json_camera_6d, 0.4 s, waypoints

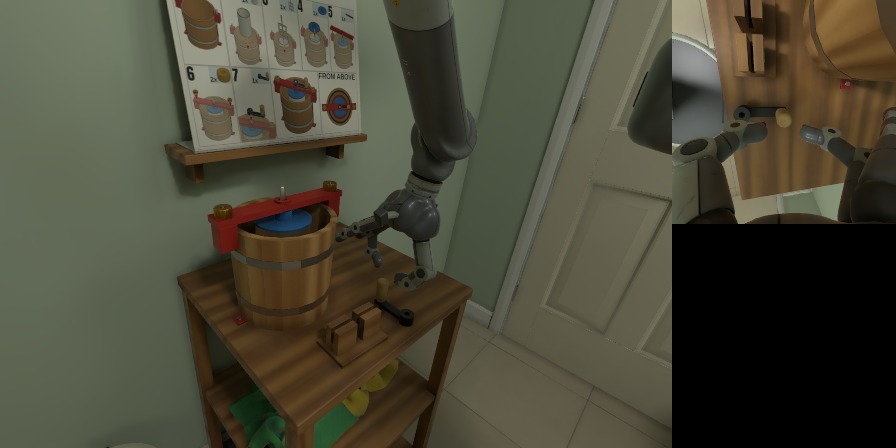R 102 96 658, -27 87 42, -60 -49 63, 39, tips 0 -32 158, 30 124 157, 0 30 160, -30 125 157. Base. Camera 438, 5 -90 -42
{"arm": {"position": [0.102, 0.096, 0.658], "rotation": [-0.756, 0.084, -0.649, -0.598, -0.492, 0.633], "gripper": 0.039, "thumb": [0.000, -0.032, 0.158], "index": [0.030, 0.124, 0.157], "middle": [0.000, 0.030, 0.160], "ring": [-0.030, 0.125, 0.157]}, "base": [0.000, 0.000, 0.000]}

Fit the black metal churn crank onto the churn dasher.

{"arm": {"position": [0.092, 0.140, 0.678], "rotation": [-0.754, 0.086, -0.651, -0.601, -0.491, 0.631], "gripper": 0.039, "thumb": [0.000, -0.033, 0.158], "index": [0.030, 0.124, 0.157], "middle": [0.000, 0.030, 0.160], "ring": [-0.030, 0.125, 0.157]}, "base": [0.000, 0.000, 0.000]}
